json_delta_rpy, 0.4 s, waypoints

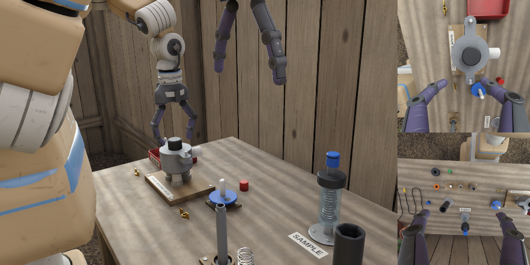R 343 -178 1216, 0 0 -100, 0 100 0, 126, tips 0 -74 146, 0 74 147. L 386 194 990, 0 0 -100, 100 2 0, 63, tips 0 40 146, 0 -40 147. Base. Camera 37 -594 1296, 44 83 -33, 87 -49 -6

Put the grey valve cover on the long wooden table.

{"right": {"position": {"x": 0.2, "y": 1.1, "z": 0.1}}, "left": {"position": {"x": 16.7, "y": 47.6, "z": 2.1}, "rotation": {"roll": 0.0, "pitch": 0.1, "yaw": -0.5}, "thumb": {"thumb_x": 0.0, "thumb_y": 0.0, "thumb_z": -0.1}, "index": {"index_x": 0.0, "index_y": -0.2, "index_z": 0.0}}}
